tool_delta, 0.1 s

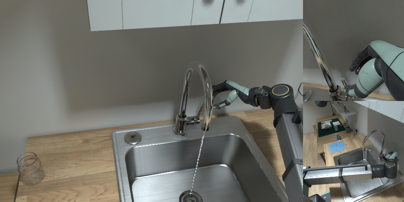R 235 610 753, -78 63 -3, -20 -21 96, 34, tips 15 21 124, 21 69 126, 4 70 125, -12 71 122. Camera 772, 2 63 77, 100 -3 0

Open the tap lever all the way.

R500497527500500500492t500504500i500494500m500495500r500495500
